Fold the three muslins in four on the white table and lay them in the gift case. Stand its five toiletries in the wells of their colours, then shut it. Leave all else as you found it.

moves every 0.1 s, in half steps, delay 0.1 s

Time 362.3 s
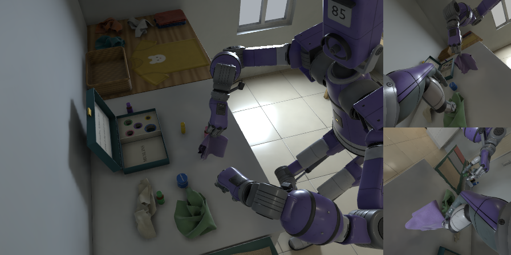C547 R510697427465593509508513401000t516539623i517554624m507545564r490543556e539675513 L520694364485597521555526421029t515484625i515423625m506456575r490460566e606681326

R467468514490530501500
R467472514492530502500
R467476514492530502500
R465480513492530502500
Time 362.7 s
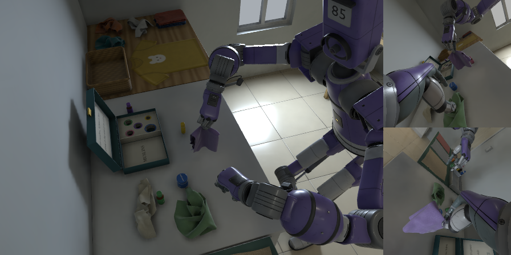C547 R503690431466594510485505401000t516539623i517554624m507545564r490543556e539672515 L520694365485597521555526421029t515484625i515423625m506456575r490460566e606681326

R464486515492530502500e500488504
R464492515493532503500
R462496514495532504500
R464498512495530504500
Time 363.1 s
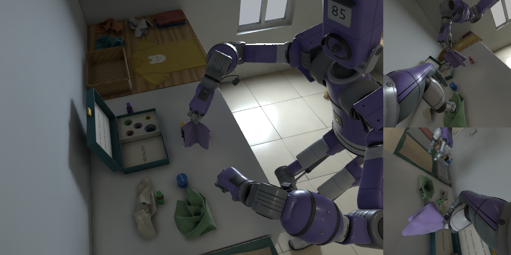C547 R495687434468594512462499407000t516539623i517554624m507545564r490543556e539670516 L520694365485597521555526421029t515484625i515423625m506456575r490460566e606681326

R464498512498530503500
R461498513498532503500
R461498513497532505500
R461498513497532505500
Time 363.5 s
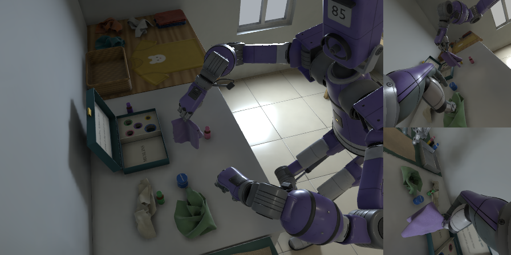C547 R487687437469594517441496419000t515539623i517554624m507545564r490543556e538670514 L520694365485597521555526421029t515484625i515423625m506456575r490460566e606681326

R459498512498530503500t500506498i500495498
R459498512498530503500t500505499i500496499
R458500513497532505500
R456500512497532505500
